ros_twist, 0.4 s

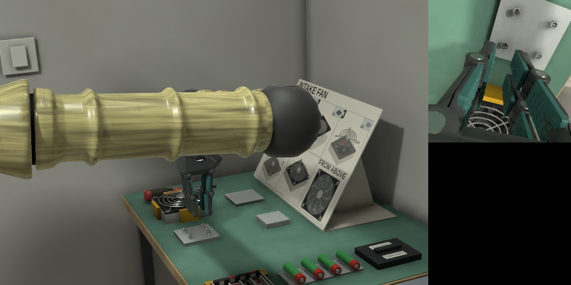R 706 74 59, 1 0 -100, -96 26 -1, 20. Base. Camera -109 -1119 631, 57 78 -28, 80 -60 -6

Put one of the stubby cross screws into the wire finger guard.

twist: {linear: {x: -0.002, y: -0.001, z: -0.021}, angular: {x: 0.01, y: 0.02, z: -0.05}}
gripper: {position: 0.020}
cmd_vel: {linear: {x: 0.000, y: 0.000}, angular: {z: 0.000}}
